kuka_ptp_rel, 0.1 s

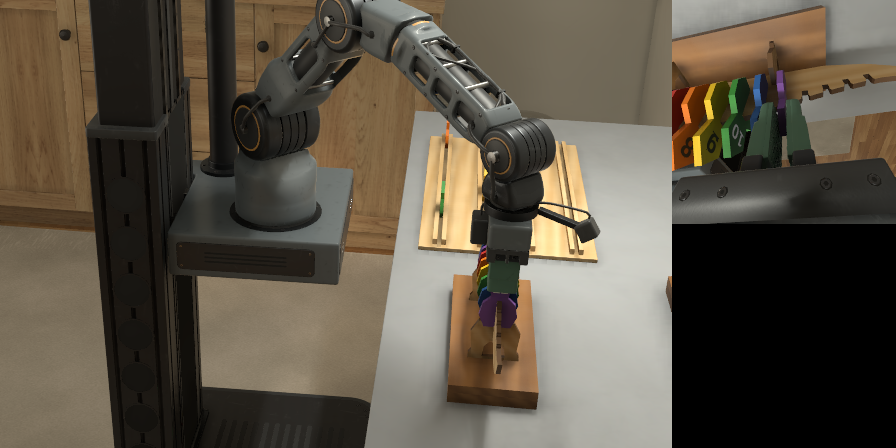R joints 48 36 76 0 69 -46, 420 -398 160, -1 0 -100, -3 -100 0, 9. Torso joints 397. Base. Camera 299 -1675 888, -7 89 -46, 100 9 2

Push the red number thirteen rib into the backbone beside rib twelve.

PTP_REL {A1 0.00, A2 -0.27, A3 -0.32, A4 0.00, A5 0.58, A6 0.00}
GRIP(20.6)
